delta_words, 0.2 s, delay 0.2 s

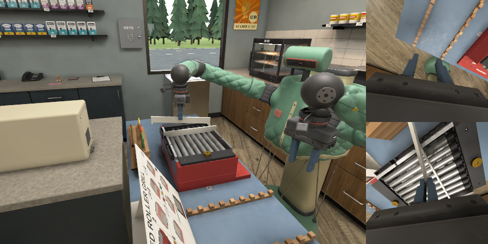R -13 368 906, 0 100 0, 4 0 100, 5. L 337 332 475, 0 100 0, -50 0 86, 42. Base. Camera 613, 0 40 92, 100 0 0

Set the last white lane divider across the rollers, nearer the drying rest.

R right 72 down 31 near 56 ccw 16 close 5 L right 0 B500500500
